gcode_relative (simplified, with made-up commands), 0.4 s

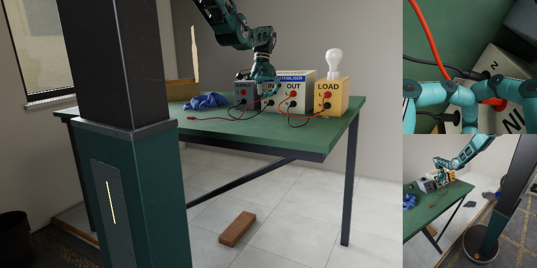R 617 77 76, 37 5 -93, 92 10 37, 0, tips 0 -3 131, 8 5 138, -8 5 138. Base. Camera -436 -523 305, 70 65 -30, 66 -74 -8

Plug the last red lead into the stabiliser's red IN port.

G91 G1 X-1.6 Y-0.2 Z0.3 A0.0 B0.0 C0.0 S7.7
M100 (thumb) 0.0 3.0 -1.7
M100 (index) -2.9 -0.9 -2.6
M100 (middle) 3.2 -1.1 -2.6
